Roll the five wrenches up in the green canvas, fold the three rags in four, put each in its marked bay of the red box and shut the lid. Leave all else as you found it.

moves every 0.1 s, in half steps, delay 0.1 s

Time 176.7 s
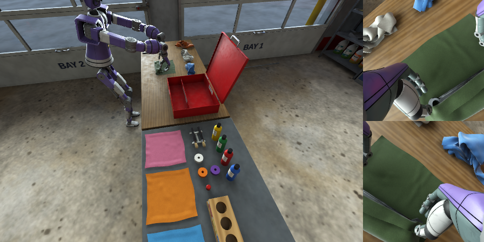C550 R450707601445583490582556514026t515526625i521568625m504568625r488568622e396633564 L442707648445583490419444485028t515474624i521432625m504431625r487431622e384635683

R502460499506500471500t500494500i500505500m500506500r500505500 L503460501503500470500t500505500i500495500m500495500r500495500
R500460500506500471500t500499500i500501500m500501500r500501500 L500460500503500470500t500502500i500498500m500499500r500499500
R503460501506500471500t500494500i500505500m500506500r500506500 L500460500506500471500t500506500i500495500m500495500r500495500
R503462501506500471500t500495500i500505500 L500462500504500472500
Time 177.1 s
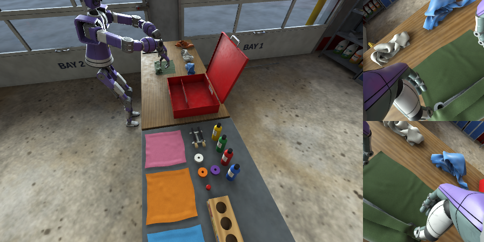C550 R451699601465593493592536516034t515522625i521572625m504572625r488572622e394627550 L443699648465593494408464484036t515478624i521427625m504428625r487427622e382631696

R503474501505500481500 L500474500503500482500
R500492500 L500492500501500495500
hold
hold
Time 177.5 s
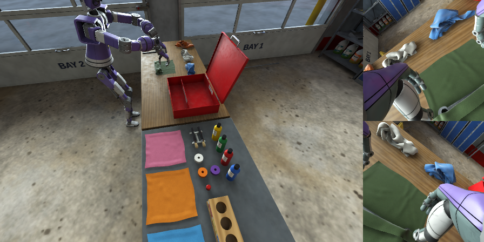C550 R452695601476597496595524517044t515518625i521576625m504576625r488576622e392625543 L443695648476597496405475483043t515483624i521424625m504424625r487423622e381628701

R486500504502492496500t500503500i500498500m500498500r500498500 L487500489500508496500t500498500i500502500m500502500r500502500
R469500507504484491500t500506499m501499500r500494500 L476502479500516488500t501496500m500501500r500506500
R465502507504482488500t501517497i500492499m501496499 L469502476499518487500t501490499i500505499m500503499
R466502506504482488500t500505500i500496500m500495500 L471502475499518487500t500496500i500504500m500505500
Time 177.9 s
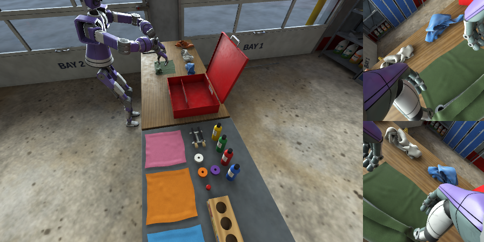C550 R448695602481598496595520525038t515522624i521575625m504575625r488573622e390626540 L440695645481598498402480490039t515480624i521426625m504425625r487427622e380629703

R467504508504482488500t500501500i500496500r500496500 L472502477499518487500t500497500i500504500m500505500r500504500
R466504506504482488500t500499501i500497500m500496500r500494500 L473504479500518488500t500499501i500503501m500504501r500506500e494500513
R466502506504482488500t500502500i500496500m500495500 L472504477500518488500t500498501i500504500m500505500e495500510
R466502506504482488500i500496500m500495500r500494500 L472502477499518487500t500497500i500505500m500505500r500506500e492504510
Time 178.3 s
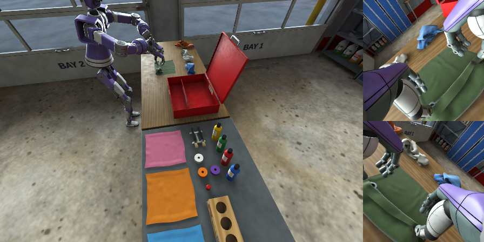C550 R441696604491600497592509538026t515527624i521569625m504569625r488567622e386627533 L435696640490600500401490504029t515475624i521431626m504431626r487433622e378630706

R467504508505482490500t500503500i500496500m500495500 L472502477499518487500t500495500i500506500m500506500
R469504507504484491500i500496500m500495500r500497500 L473504479500516488500t500495500i500505500m500505500r500504500
R477510505503490493500t500503500i500496500m500496500r500498500 L479512485499510494500t500496500i500505500m500504500
R485516507t500503500i500496500m500496500r500498500 L488516491499504498500t500496500i500504500m500504500r500502500
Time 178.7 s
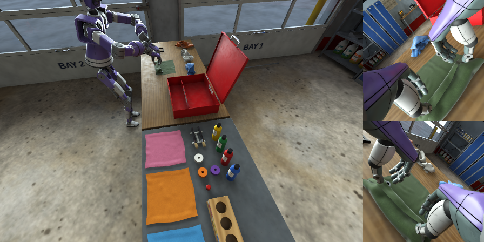C550 R435696605499600499587502549018t515530624i521564625m504563625r488562622e382628528 L430696636499600500401499515019t515471624i521437626m504437626r487438622e376631708

R491518505t500503500i500496500 L490518495t500498499i500502499m500501499
R491518508t500506498i500497499m500498499r500498500e503504505 L490518495t500492498i500505499m500503499r500502500
R490518506t501517494i500491497m500495498 L490518495t499499500i501500500m500501500
R490518506t500502501i500498501m500498501r500498500 L490518495t500496499i500503500m500502500
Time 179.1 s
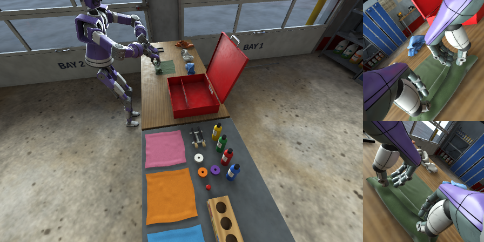C550 R432700607500600500586500550008t515536623i521558624m504559625r488559622e381630528 L427700634500600500401500517008t516464623i521442625m504441625r487441622e376634708

R490520506t500500501i500500501m500500501 L490520495t500502501i500500501
R491518505t499492503i500503501m500501501 L491518494t500499500i500501500r500501500
R495510503t500497501i500501500 L495510496t501491498i500505498m500503499
Lt500501500i500501499m500499500
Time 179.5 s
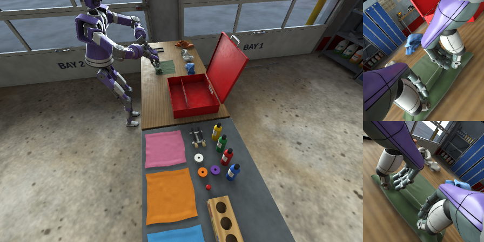C550 R430704608500600500586500550005t515537624i521557625m504558625r488558622e381632529 L425704633500600500401500517006t515464624i521443625m504442625r487442622e375637707

Lt500495499i499503499m500501500
Lt499504502i500497502m500499501
Lt500498500i500499500m500501500
R502504499 L501504502t500503501i500497501m500500501
R502508499 L501506502
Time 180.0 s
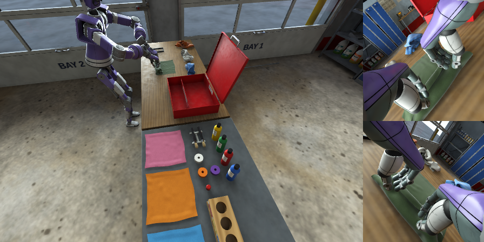C550 R430704608500600500586500550006t515536624i521558625m504558625r488558622e381633529 L425704633500600500401500517003t515462624i521444625m504443625r487442622e375637706

R500508500 L500508500
R500508500 L500508500m500500499
R502508499 L500508500
R502508499 L500508500
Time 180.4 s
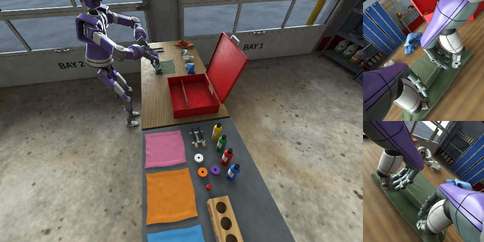C550 R430706608500600500586500550006t515536624i521558625m504558625r488558622e381633529 L425706633500600500401500517005t515463624i521442626m504443626r487442622e375638706

R500508500 L500508500
R500508500 L501508502
R501508502 L501508502
R501508502 L500508500502500499500
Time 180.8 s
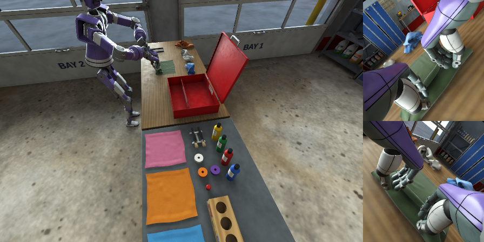C550 R430708608500600500586500550006t515536624i521558625m504558625r488558622e381634530 L425708633500600500401500517006t515463624i521442626m504443625r487442622e374639706

R500508500 L502508499
R502506499 L502506499
R500500500 L500500500
hold
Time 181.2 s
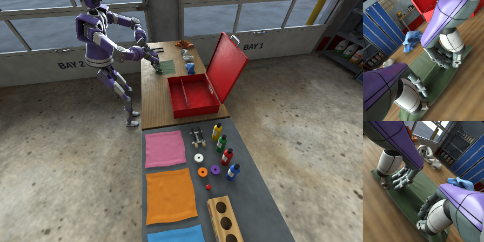C550 R431709608500600500586500550006t515536624i521558625m504558625r488557621e381635530 L425710633500600501401500517006t515463624i521442626m504443625r487442622e374640705

hold
hold
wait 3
R504500500 L502500499
R507500500 L507500500
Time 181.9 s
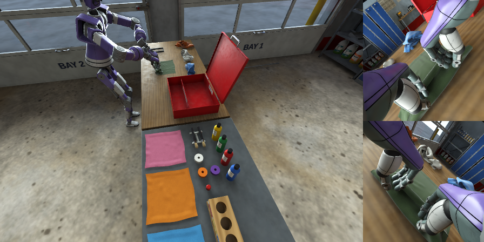C550 R431709608500600500586500550006t515536624i521558625m504558625r488557622e381635530 L425709633500600500401500517006t515463624i521442626m504443625r487442622e374640706

R511500503 L510498501
R513500502499498498500r500501500 L510498501
R512500500 L511500503
R510500501 L511500503
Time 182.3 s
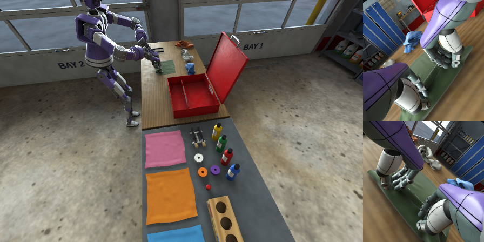C550 R433709608500600500586500551006t515536624i521558625m504558625r488557621e382635531 L427709633500600500401500517006t515463624i521442626m504443625r487442622e375639705

R511498503 L510500501
R513498502r499502501 L512500500
R513500502 L512500500498500501500
R511500503 L510500501
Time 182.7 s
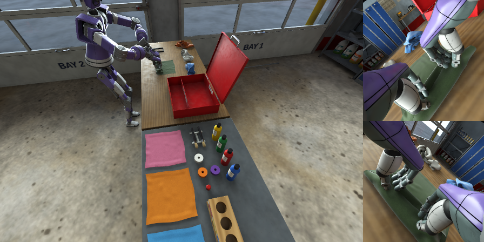C550 R436709608500600500586500551006t515536624i521558625m504558625r487558622e383635532 L429709634500600500401500517006t515463624i521442626m504443625r487442622e375639704

R511500503 L511498503
R510500501r501499500 L511498503
R510500501 L511500503
R511500503 L510500501
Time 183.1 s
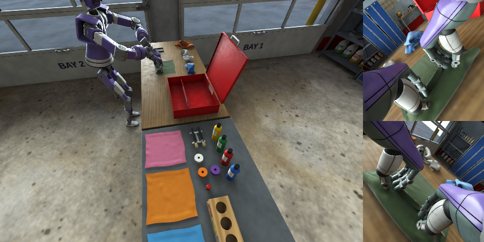C550 R438709609500600500586500551006t515536624i521558625m504558625r487558622e384635533 L432709634500600500402500517006t515463624i521442626m504443625r487442622e376639704

R513500502 L510498501
R511500503 L510498501
R511500503 L511500503
R512500500 L511502503
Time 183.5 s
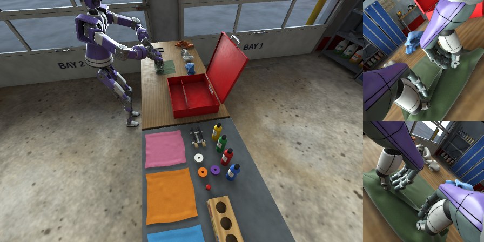C550 R440709610500600500586500551006t515536624i521558625m504558625r488558622e385635535 L434709634500600500402500517006t515463624i521442626m504443625r487442622e376639703

R510500501 L513502502
R511502503 L512500500
R511502503 L510500501
R511502503 L511502503
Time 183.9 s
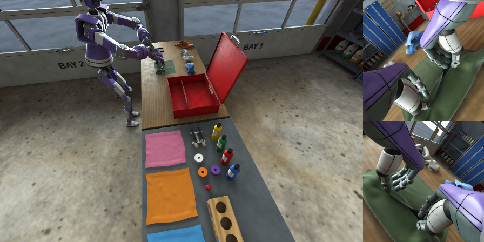C550 R443709610500600500586500551006t515536624i521558625m504558625r488558622e386635536 L437709635500600500401500517006t515463624i521442626m504443625r487442622e376639703

R513502502 L511502503
R513500502 L511502503
R510500501 L513502502
R510502501 L510502501
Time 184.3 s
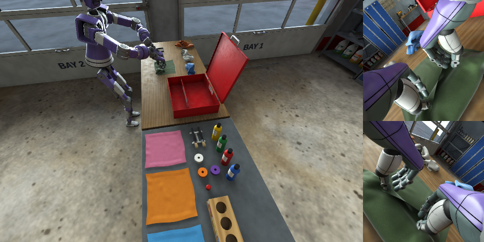C550 R445709610500600500586500551006t515536624i521558625m504558625r488558622e387635538 L439709635500600500401500517006t515463624i521442626m504443625r487442622e377639702

R511502503 L510502501
R511502503 L511502503
R508502502 L508500502e504492495
hold
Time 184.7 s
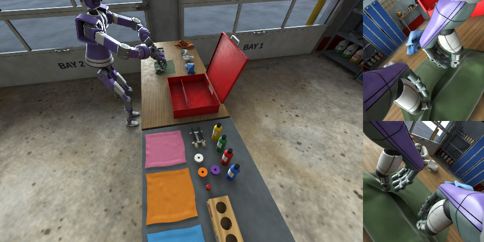C550 R448710611500600500586500551006t515536624i521558625m504558625r488558622e387635540 L441710636500600500401500517006t515463624i521442626m504443625r487442622e377639701

hold
hold
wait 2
Lt500501500m500499500r500499500
R497498499 L501498502
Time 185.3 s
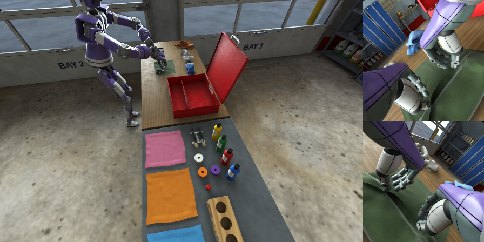C550 R448710611500600500586500551006t515536624i521558625m504558625r488558622e388635540 L442710636500600500401500517006t515464624i521442626m504443625r487442622e378638700

R496498500 L500496504
R497498502 L500492507
R495498503 L501492509
R493498504 L501492509
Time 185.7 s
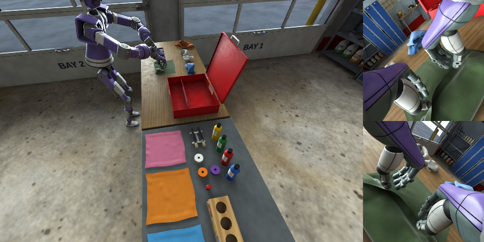C550 R447709611501600500586500551006t515536624i521558625m504558625r488558622e387635540 L441708637500600500401500517007t515464624i521442626m504442625r487441622e377637701

R494500501 L501492509
R494498501 L501492509
R495498503 L501492506
R495498503 L501490506
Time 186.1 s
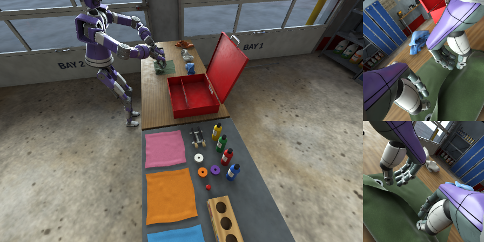C550 R446709612500600500586500551006t515536624i521558625m504558625r488558622e387635539 L442707639500600500401500517007t515464624i521442626m504442625r487441622e377636703

R495498503 L501492509t500501500i500499500m500499500r500499500
R494498501 L501492509
R492500502 L501492509
R495498503 L500492507
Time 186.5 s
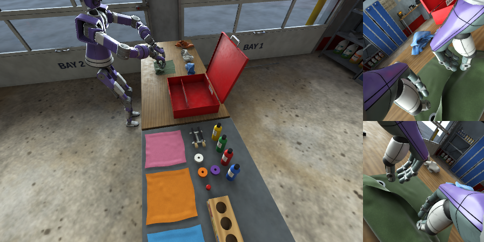C550 R444708612500600500586500551006t515536624i521558625m504558625r488558622e387635539 L442705640500600500401500517009t515465624i521442626m504441625r487441622e377635705

R495498503 L500494507
R495498503500502500500 L500492507i500499500
R495498503e504494500 L501492509
R493498504 L501492509
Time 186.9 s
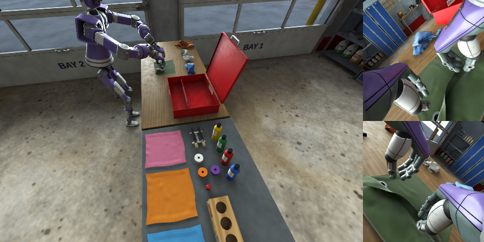C550 R443708613500600500586500550006t515536624i521558625m504558625r488558622e387635539 L442703642500600500401500517009t515465624i521441626m504441625r487440622e376634706

R495498503 L501492509
R495498503 L501490509t500501500m500499500r500499500
R495500503 L500494507
R496500505 L499496510t500501500
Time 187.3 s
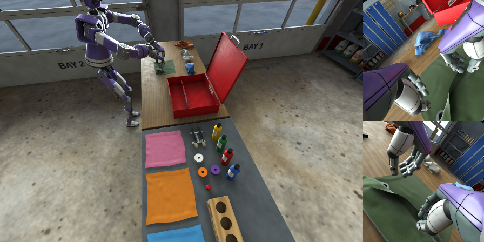C550 R442708613501600500587500550006t515536624i521558625m504558625r488558622e387634538 L442701644500600500402500517010t515465624i521440626m504441625r487440622e376633708

R497500507 L500498512
R497502507 L500498512
R499502505 L499498510
R499500505 L499496510t500501500i500499500m500499500
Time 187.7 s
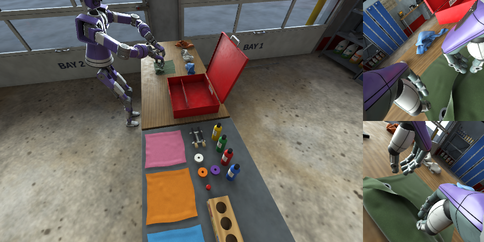C550 R441708615500600500587500550006t515536624i521558625m504558625r488558622e387635539 L442701646500600500401500517011t515466624i521440626m504440625r487440622e375632710

R499500505 L499496510r500499500
R499500505 L500498512e499490505
R499500505 L500498512
R499500505 L500496512
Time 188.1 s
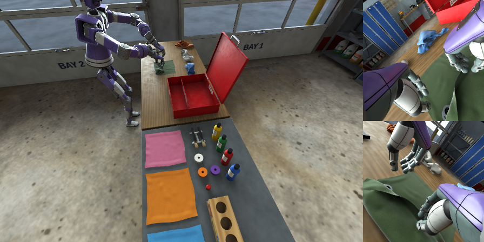C550 R441708616500600500587500550006t515536624i521558625m504558625r488558622e387635540 L442700649500600500401500517013t515467624i521440626m504439625r487439622e374631712

R497502507 L497498511
R497500507 L499496510
R499500505 L499496510t500501500i500499500m500499500r500499500
R499500505 L500496512
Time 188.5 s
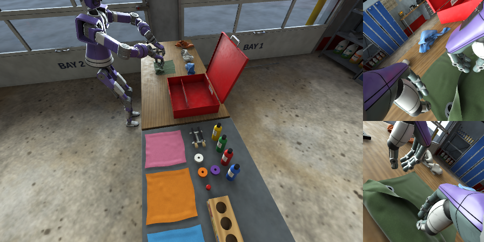C550 R440708617500600500587500550006t515536624i521558625m504558625r488558622e388635541 L441699651500600500402500517013t515467624i521439626m504439625r487439622e373630714

R499502505 L500498512
R497502507 L499498510
R499500505 L499498510
R499500505 L499496510
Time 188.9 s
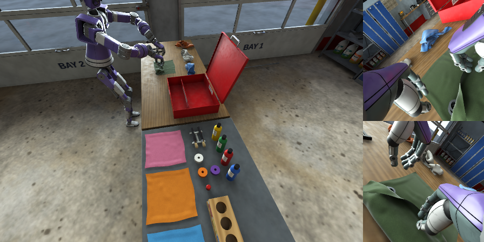C550 R440708619500600500587500550006t515536624i521558625m504558625r488558622e388636542 L441699654500600500401500517015t515468624i521439626m504438625r487438622e372630715

R499500505 L497496511t500501500i500499500m500499500r500499499
R497500507 L499496510
R497500507 L500498512
R499502505 L500498512
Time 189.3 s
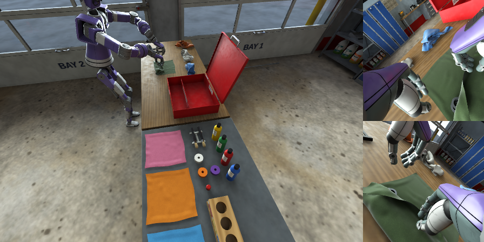C550 R440708620500600500587500550006t515536624i521558625m504558625r488558622e388636542 L441698656500600500402500517016t515469624i521438626m504437625r487437621e371629717

R499502505 L498498513
R497500507 L499496510
R497500507 L499496510t500501500i500499500m500499500r500499500
R499502505 L499498510
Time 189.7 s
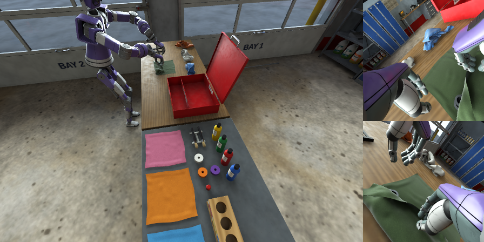C550 R439708621500600500587500550006t515536624i521558625m504558625r488558622e388637543 L441697658500600500401500517016t515469624i521438626m504437625r487437621e370628719

R499502505 L500498512
R499500505 L500496512
R499500505 L498496513
R499500505 L497498511
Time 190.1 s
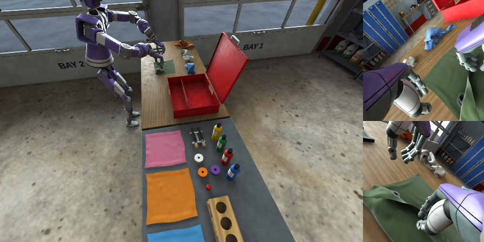C550 R439709622500600500587500550006t515536624i521558625m504558625r488558622e389637544 L441697661500600500401500517018t515470624i521437626m504436625r487436621e369628720

R497500507 L499498510i500499500m500499500
R497500507 L500496512
R497500507 L500496512
R499500505 L499496510
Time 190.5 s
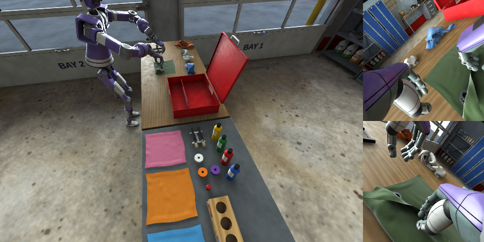C550 R438709624500600500587500550006t515536624i521558625m504558625r488558622e389637545 L440696663500600500401500517019t515470624i521436626m504436625r487436621e367627722

R499502505 L499496510
R499502505 L499498510
R499500505 L500498512t500501500r500499500
R499500505 L500498512t500502500i500499500m500499500
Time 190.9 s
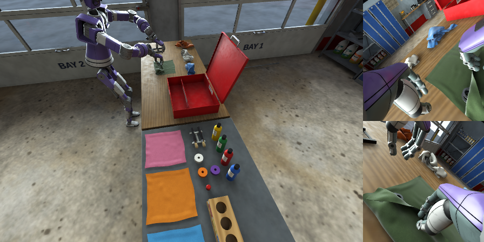C550 R438709625500600500587500550006t515536624i521558625m504558625r488558622e389638546 L440695666500600500401500517019t515470624i521436626m504436625r487436621e366627723

R498500508 L500498512
R499500510 L499498510
R500498512 L501498509e499490503
R498498513 L502500511i500499500m500499500r500499500
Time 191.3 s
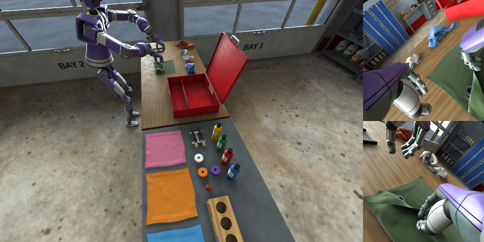C550 R438709627500600500587500550006t515536624i521558625m504558625r488558622e389638547 L440695668500600500402500517022t514472624i521435626m504435625r487435621e365626725

R498500513 L500500512
R500500512 L497500511
R500498512 L499498510
R500498512 L502498511t501501500i500499500m500499500r501499500
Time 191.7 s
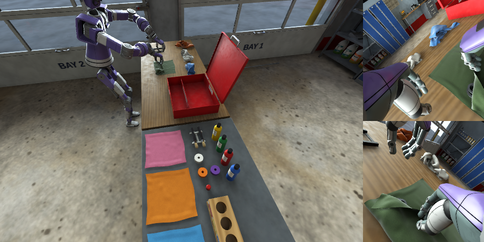C550 R437709630500600500587500550006t515536624i521558625m504558625r488558622e390639549 L440695670500600500401500517023t514472624i521434626m504434625r487434621e364625726

R499500510 L502500511
R499500510 L500500512
R499500510 L499500510t500501500
R500500512 L499500510
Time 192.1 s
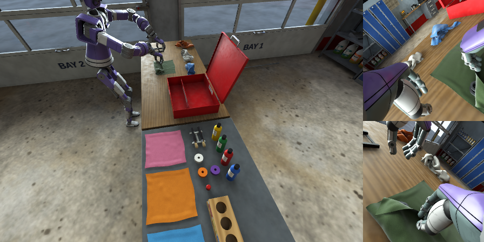C550 R437708632500600500587500550006t515536624i521558625m504558625r488558622e391639551 L440695673500600500401500517024t515473624i521433626m504433625r488433621e363625727

R498500513 L499498510t500501500i500499500r500499500
R498500513 L501498509
R499500510e508494509 L501498509
R499500510e508494509 L500500512
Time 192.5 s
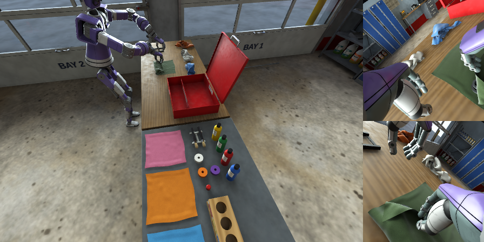C550 R437708635500600500587500550006t515536624i521558625m504558625r488558622e391640553 L440694675500600500402500517026t515474624i521432626m504433625r488432621e362624728

R500498512e503500510 L500500512t500501500i500499500m500499500r500499500
R500498512 L500498512502500499500
R497500511 L500500512t500501500
R499500510 L501500509
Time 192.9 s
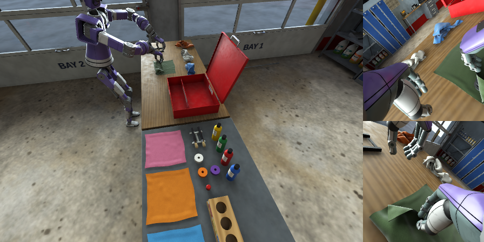C550 R437708637500600500587500550006t515536624i521558625m504558625r488558622e392639555 L440694677500600500401500517027t515474624i521431626m504432625r488431621e361624729

R500500512 L501498509m500499500
R500500512 L500498512t500501500i500499500r500499500
R498500513 L500500512
R499500510 L500500512
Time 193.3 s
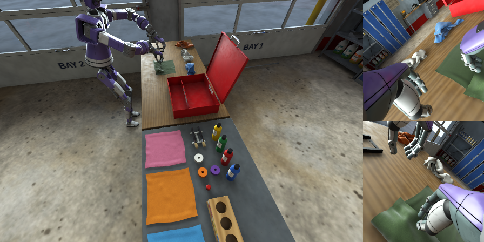C550 R437708639500600500587500550006t515536624i521558625m504558625r488558622e392640557 L440694680500600500401500517029t515475624i521431626m504431625r488431621e360624730

R499500510 L499500510
R500498512 L501498509t500502500i500499499m500498500r500498500
R503498512 L500498507
R504500511 L501500506i500499500
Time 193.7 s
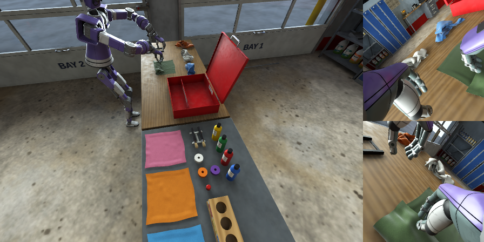C550 R436708642500600500587500550006t515536624i521558625m504558625r488558622e393640560 L440694682500600500401500517031t515476624i521430625m504430625r488429621e359623731

R502500511 L500500504
R502500511 L500500504t500501500i500499500m500499500r500499500
R503500510 L500500507i500499500
R503502510 L500500507t500501500
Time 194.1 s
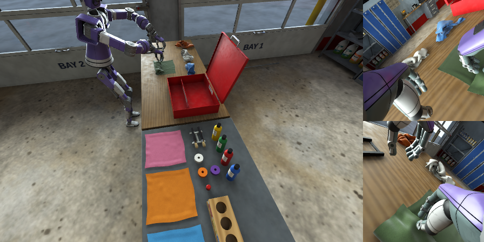C550 R437708644500600500587500550006t515536624i521558625m504558625r488558622e393640562 L440694683500600500402500517033t515477624i521429625m504429625r488428621e359623731

R503500512 L501500506
R503500512 L501500506t500502500i500498500m500498500r500499500
R504500511 L501500506
R503500510 L500500507i500499500
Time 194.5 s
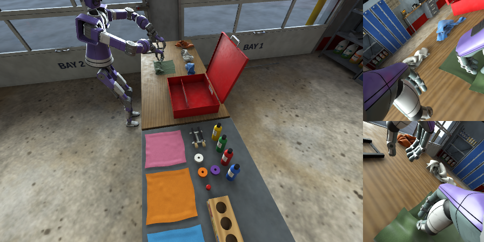C550 R438708647500600500587500550006t515536624i521558625m504558625r488558622e393641565 L440694684500600500401500517036t515478624i521427625m504427625r488427621e358623732

R502500511 L500500507
R502500511 L500500504t501502500i500499500m500499500r500498500
R502502511 L500500504
R503500510 L501500506t500501500
